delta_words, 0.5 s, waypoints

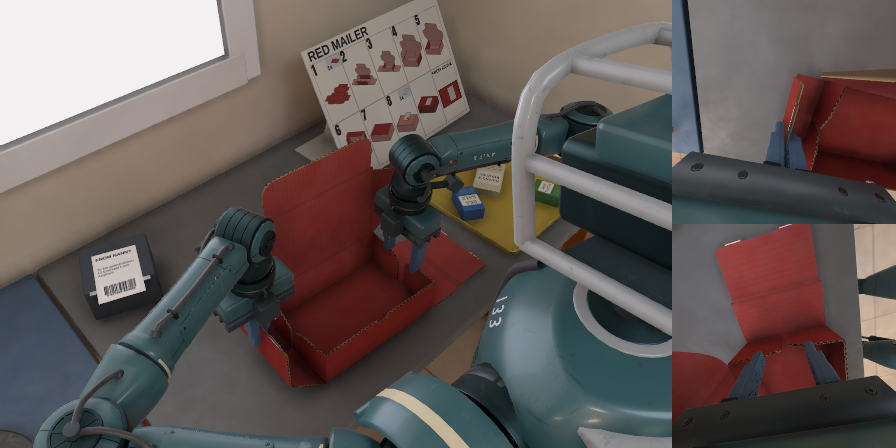R 109 754 709, -1 100 2, 62 2 -78, 55. L -123 736 526, -2 100 -2, 78 2 63, 2. Base. Camera 836, -1 69 72, 100 1 0

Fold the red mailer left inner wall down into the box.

R right 1 down 15 away 1 tipnear 1 tipright 1 open 3 L right 42 up 21 away 34 tipnear 5 tipleft 6 close 2 B500500500
